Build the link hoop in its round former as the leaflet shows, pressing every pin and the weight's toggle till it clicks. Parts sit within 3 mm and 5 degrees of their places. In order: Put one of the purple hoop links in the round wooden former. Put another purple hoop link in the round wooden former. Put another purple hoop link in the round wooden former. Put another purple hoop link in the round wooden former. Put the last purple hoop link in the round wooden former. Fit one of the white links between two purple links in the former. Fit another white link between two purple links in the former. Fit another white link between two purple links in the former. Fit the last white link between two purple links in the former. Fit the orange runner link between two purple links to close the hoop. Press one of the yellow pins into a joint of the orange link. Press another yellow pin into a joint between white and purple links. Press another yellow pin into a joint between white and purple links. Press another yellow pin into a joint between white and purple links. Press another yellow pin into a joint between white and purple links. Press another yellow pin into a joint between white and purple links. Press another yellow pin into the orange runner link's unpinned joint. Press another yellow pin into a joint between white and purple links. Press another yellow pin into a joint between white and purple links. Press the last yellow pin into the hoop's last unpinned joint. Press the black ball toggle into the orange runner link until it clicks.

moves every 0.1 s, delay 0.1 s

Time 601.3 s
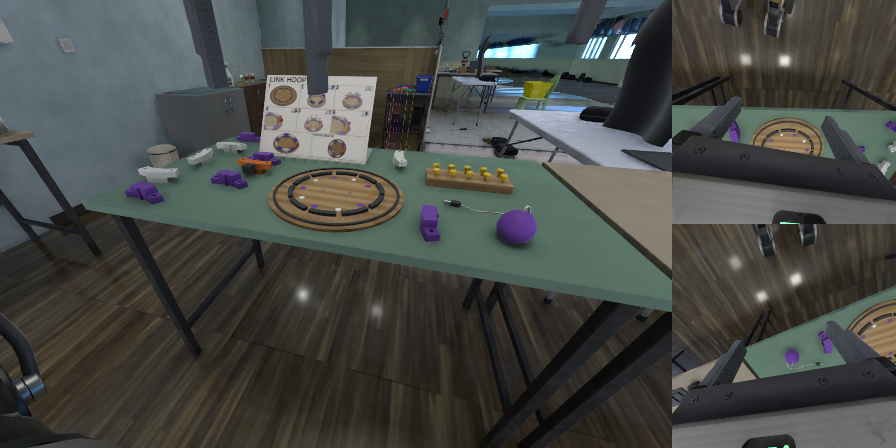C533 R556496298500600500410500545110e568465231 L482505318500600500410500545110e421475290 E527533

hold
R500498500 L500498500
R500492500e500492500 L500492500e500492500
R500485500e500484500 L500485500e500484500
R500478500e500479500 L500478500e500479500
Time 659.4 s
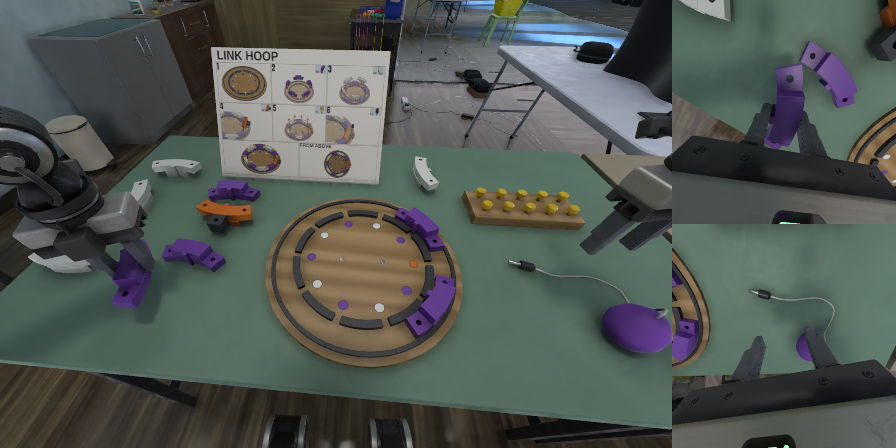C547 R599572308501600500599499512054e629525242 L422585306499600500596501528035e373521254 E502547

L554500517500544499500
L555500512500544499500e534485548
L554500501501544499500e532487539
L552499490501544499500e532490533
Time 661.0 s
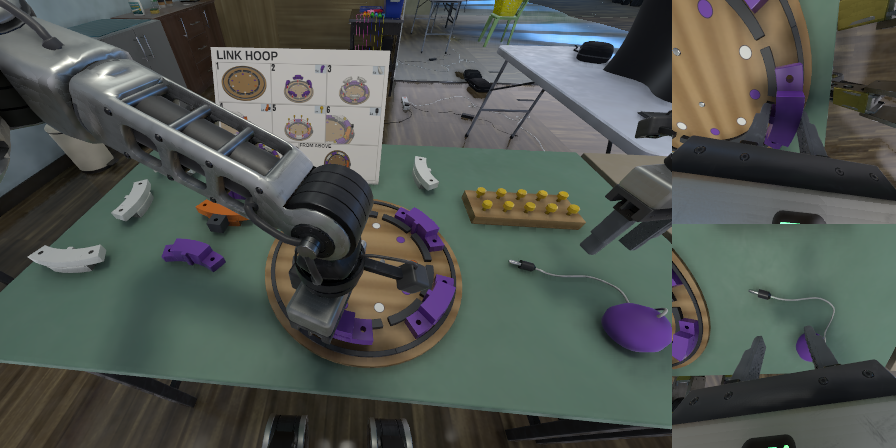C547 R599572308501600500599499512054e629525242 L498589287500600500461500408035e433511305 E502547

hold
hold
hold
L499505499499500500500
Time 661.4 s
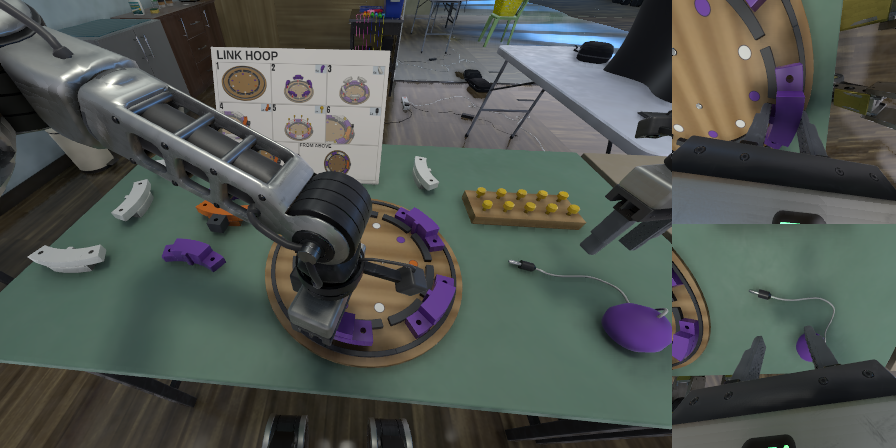C547 R599572308501600500599499512054e629525242 L498590287500600500462500408035e433512306 E502547

L498510499
L499512501
L500510502
L501508501
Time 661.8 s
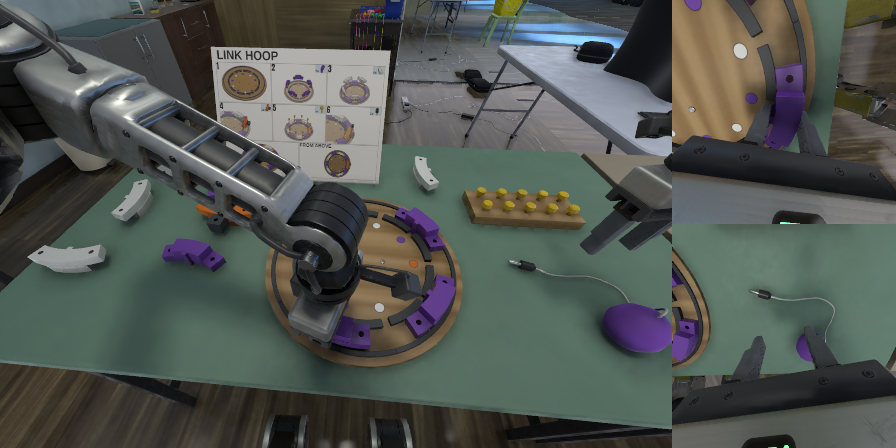C547 R599572308501600500599499512054e629525242 L498594287500600499462499408035e433514306 E502547

L500507500
L500504499
hold
hold
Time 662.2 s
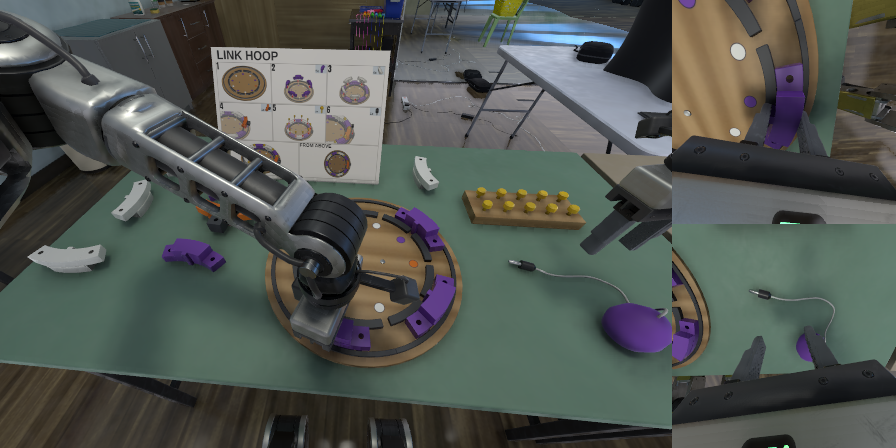C547 R599572308501600500599499512054e629525242 L498597287500600500462500407035e433516306 E502547

hold
L500501500500500501519
hold
hold
hold
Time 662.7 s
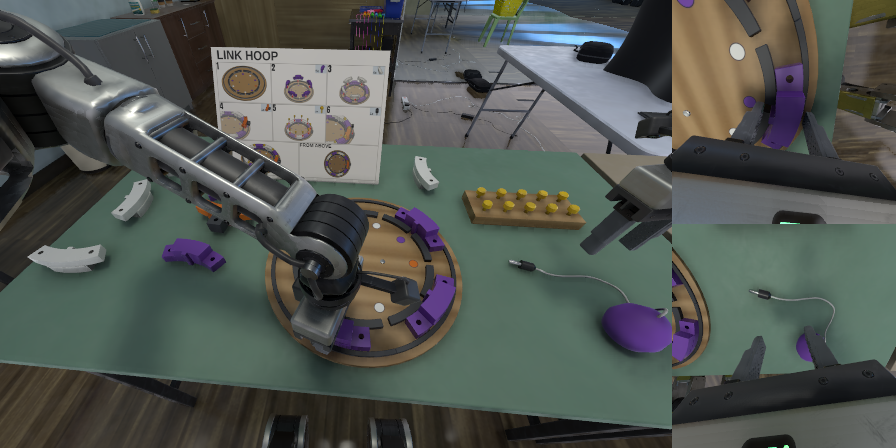C547 R599572308501600500599499512054e629525242 L498597287500600500462499407054e434516306 E502547

L500494500
L500484500
L494474506
L485469515500499500500e474480491
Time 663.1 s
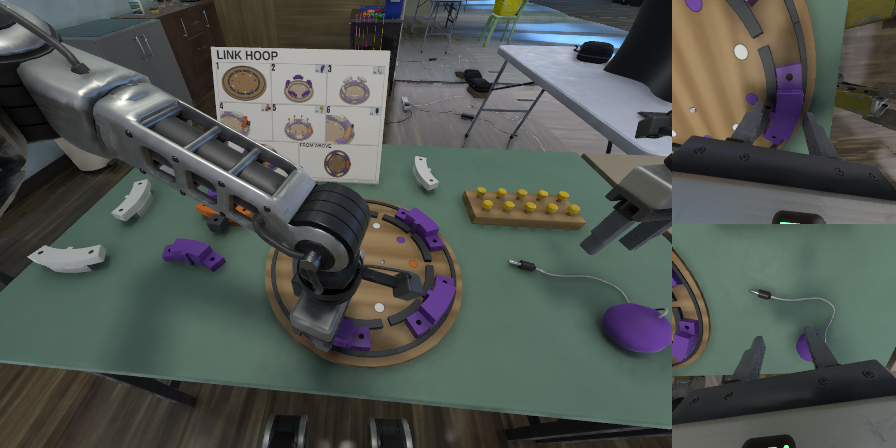C547 R599572308501600500599499512054e629525242 L498592287500600500462499408054e433514306 E502547

L472474527500497500500e460486487
L458487537500496500500e449495482
L447498541500496500503e444503477
L441501537500496500500e445506472
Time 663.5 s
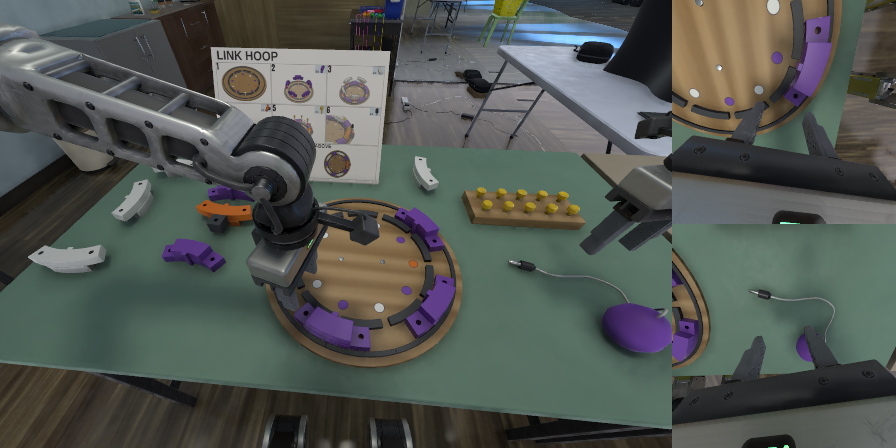C547 R599572308501600500599499512054e629525242 L484584299500600500466500406056e417509301 E502547

L438500532500496501500
L436500528500496501500
L435500526500496501500
L434500525500496501500
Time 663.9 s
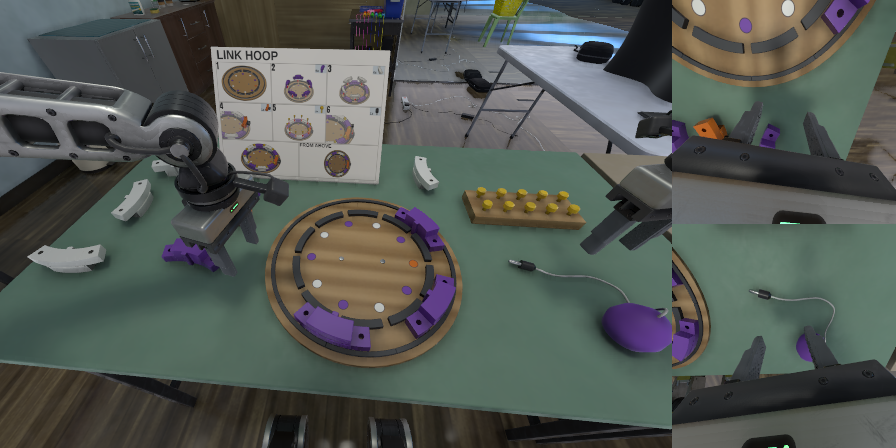C547 R599572308500600500599499512054e629525242 L457584312500600499471499404057e395512287 E502547

L439501524500496501503e473507469
L447503521500496501500e481506476
L462506515e489505485
L480512508e495506494
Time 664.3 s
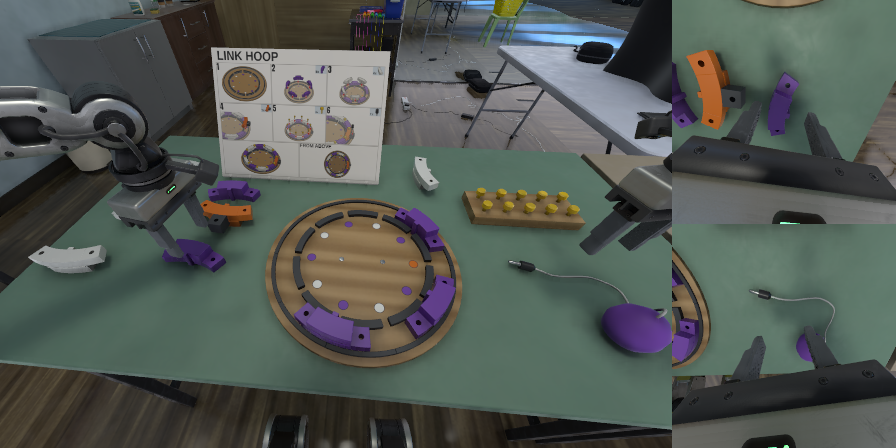C547 R599572308501600500599499512054e629525242 L431585322500600499477499403060e382517272 E502547

L493513503e499505500
L498507501501499500500e500501500
L500502500
hold
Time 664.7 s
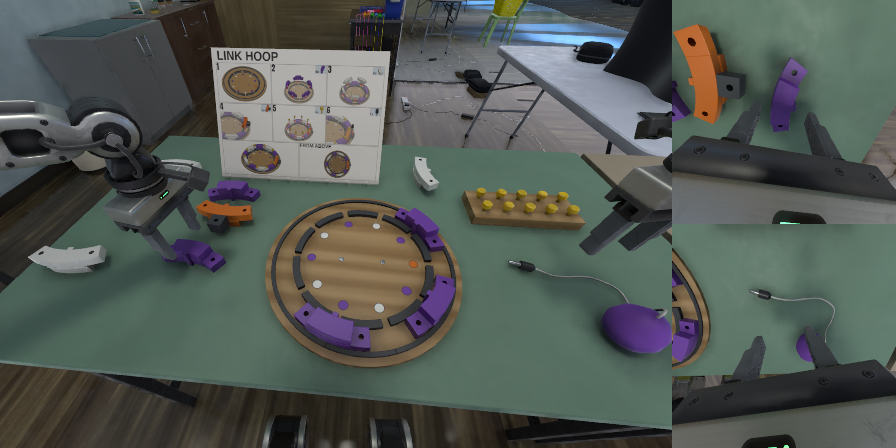C547 R599572308501600500599499512054e629525242 L429589323500600500478500403060e381518272 E502547

hold
L501511500
L501521500
L501524500
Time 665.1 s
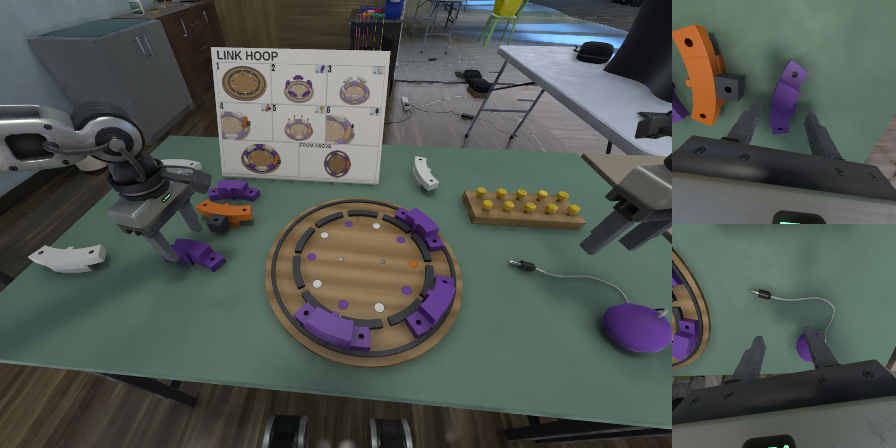C547 R599572308501600500599499512054e629525242 L429593323500600500478500402060e381519273 E502547

L500520500500500500460
L500512500500500500460
L500504500500500500460
L500501500500500500490
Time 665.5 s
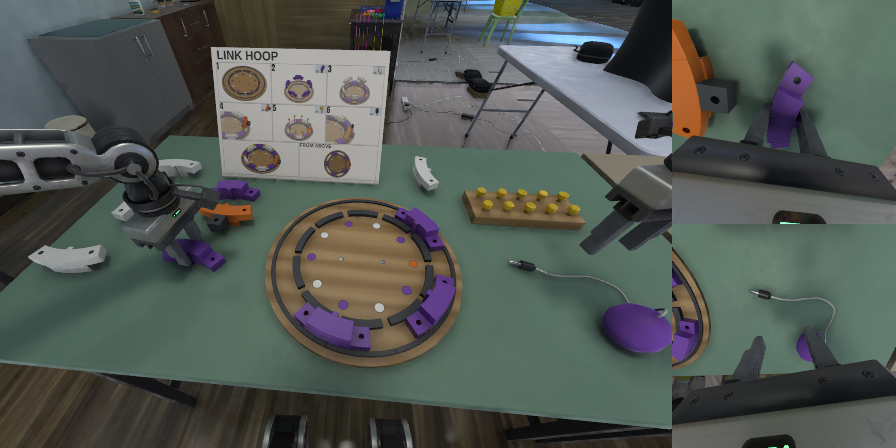C547 R599572308501600500599499512054e629525242 L429598323500600500478500402035e382521274 E502547

L500499499500500500490
L500491500500500500490
L502480500500498500500
L510472500500490500500
L518471500500480500500
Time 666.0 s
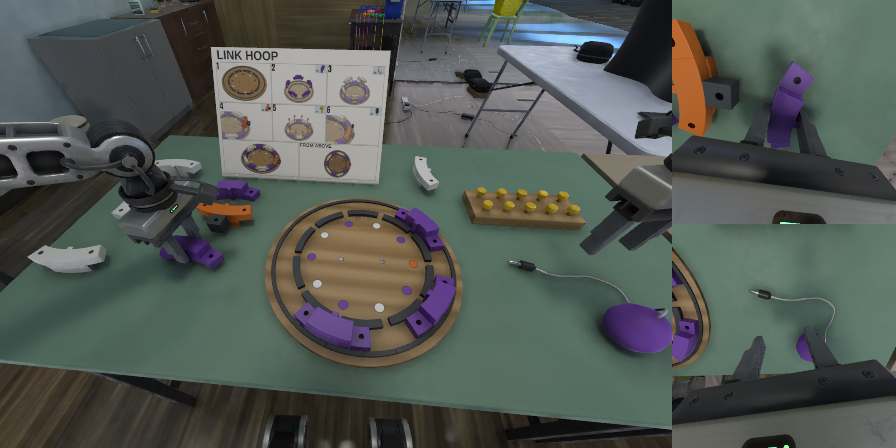C547 R599572308501600500599499512054e629525242 L430595323500600499479499402035e382520273 E502547

L529481501500469500500e513488516
L537493501500461500500e519489523
L541500500500457500500e523491526
L541500500500456500500
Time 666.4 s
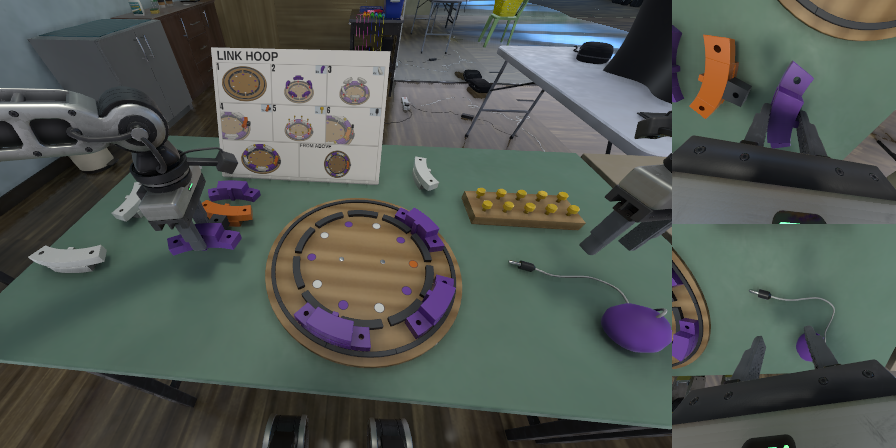C547 R599572308501600500599499512054e629525242 L441587323500600500521500402035e387516279 E502547

L541500500501456500500
L541500500501455500500
L541500500500455500500e530492522
L539500500500457500500
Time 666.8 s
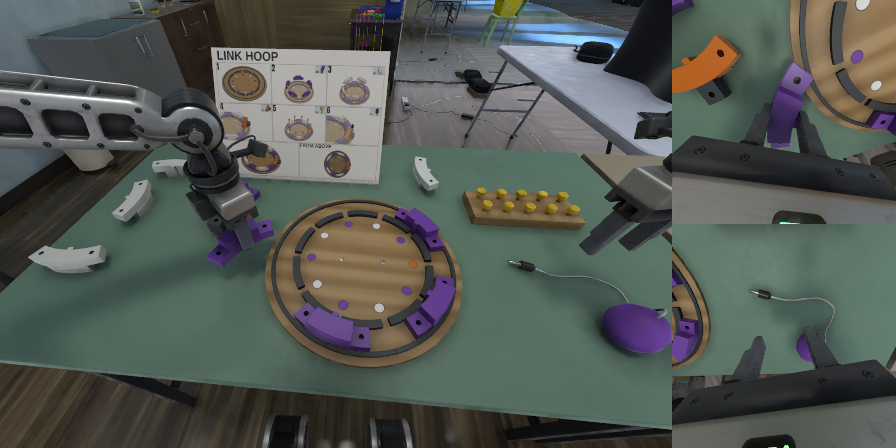C547 R599572308501600500599499512054e629525242 L458587323499600500576500435035e398513290 E502547

L535500500500462500500
L529501500501468500500
L517506500501480500500
L507511500500492499500
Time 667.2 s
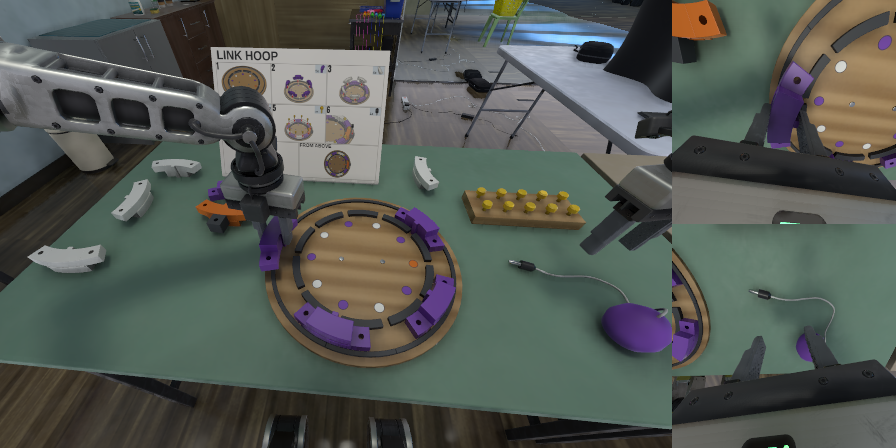C547 R599572308501600500599499512054e629525242 L473587323499600500599501485035e410511298 E502547

L501510500500498499500
hold
hold
hold
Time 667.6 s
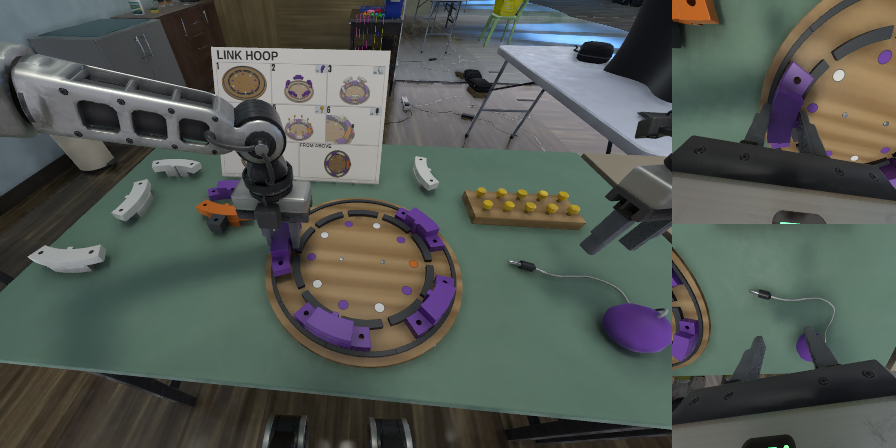C547 R599572308501600500599499512054e629525242 L475590323500600500600500492035e412512299 E502547

L500504500
L500509500499500500500
L501511500
L501509500
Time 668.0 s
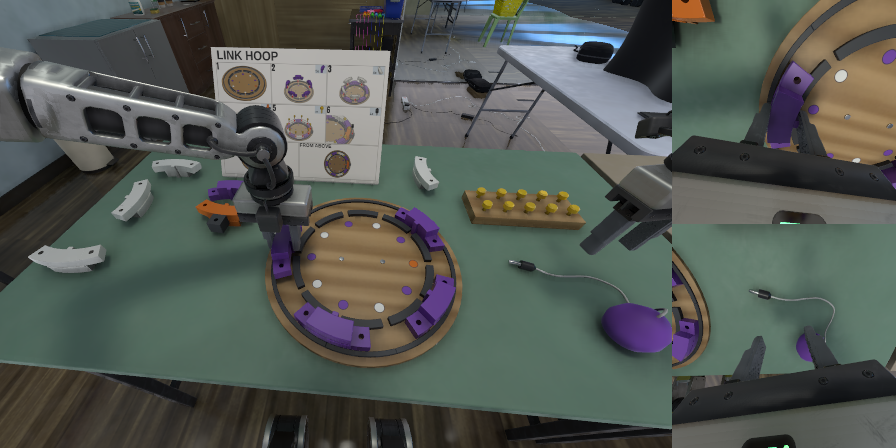C547 R599572308501600500599499512054e629525242 L475593323500600499600500492035e412513299 E502547

L501508500
L500507500
L500504500
hold
